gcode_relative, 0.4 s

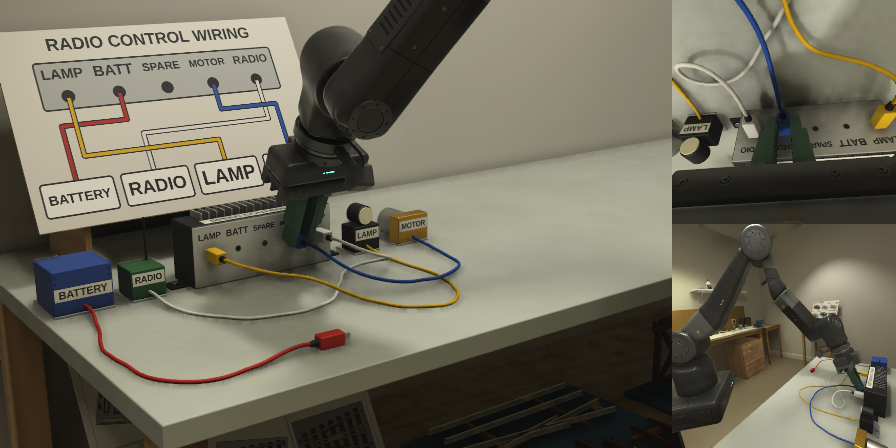R 650 -180 51, 31 -32 -90, 71 70 0, 13. Camera 391 923 355, 18 -95 -25, -98 -18 -2

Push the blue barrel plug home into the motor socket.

G91 G1 X-1.0 Y1.2 Z2.7 A0.0 B0.0 C0.0 S29.9
